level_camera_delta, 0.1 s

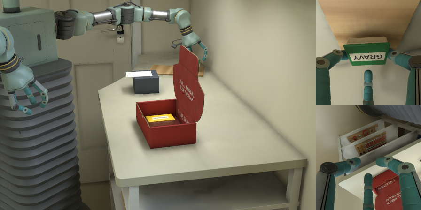R -378 472 1203, 26 91 34, 55 -42 72, 35, tips 0 -26 146, 22 13 146, -22 12 146. L 205 577 2086, 39 92 -6, -31 20 93, 60, tips 0 44 146, 35 -26 146, -23 -13 143. Base. Camera 641, 0 37 93, 100 0 0

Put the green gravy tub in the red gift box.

R500500500t500500500i500500500m500500500 L489454482500504500495t500494499i498511499m492496502 B500500500
